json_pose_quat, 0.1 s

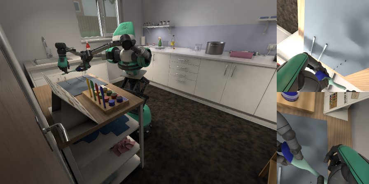R 572 -341 1012, -34 -34 -88, 71 52 -48, 20, tips 17 22 107, 17 72 107, 6 43 74, -10 41 66, -21 39 59. L 517 -283 1017, 47 -83 -31, 70 14 70, 0, tips 15 -38 124, 23 -52 126, 6 -52 125, -10 -42 56, -22 -42 51. Base. Camera 1234 761 1347, -78 -43 -46, -47 88 -3
{"right": {"position": [0.572, -0.341, 1.012], "rotation": [0.079, -0.428, -0.869, 0.236], "gripper": 0.020, "thumb": [0.017, 0.022, 0.107], "index": [0.017, 0.072, 0.107], "middle": [0.006, 0.043, 0.074], "ring": [-0.010, 0.041, 0.066], "little": [-0.021, 0.039, 0.059]}, "left": {"position": [0.517, -0.283, 1.017], "rotation": [0.584, 0.651, 0.480, -0.067], "gripper": 0.000, "thumb": [0.015, -0.038, 0.124], "index": [0.023, -0.052, 0.126], "middle": [0.006, -0.052, 0.125], "ring": [-0.010, -0.042, 0.056], "little": [-0.022, -0.042, 0.051]}, "base": [0.000, 0.000, 0.000]}

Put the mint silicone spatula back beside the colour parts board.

{"right": {"position": [0.568, -0.344, 1.011], "rotation": [0.114, -0.411, -0.874, 0.234], "gripper": 0.017, "thumb": [0.017, 0.026, 0.105], "index": [0.017, 0.069, 0.106], "middle": [0.006, 0.044, 0.073], "ring": [-0.010, 0.040, 0.065], "little": [-0.021, 0.039, 0.058]}, "left": {"rotation": [0.584, 0.651, 0.480, -0.068], "thumb": [0.017, -0.055, 0.117], "index": [0.021, -0.042, 0.121], "middle": [0.006, -0.044, 0.121], "ring": [-0.010, -0.042, 0.057]}, "base": [0.000, 0.000, 0.001]}
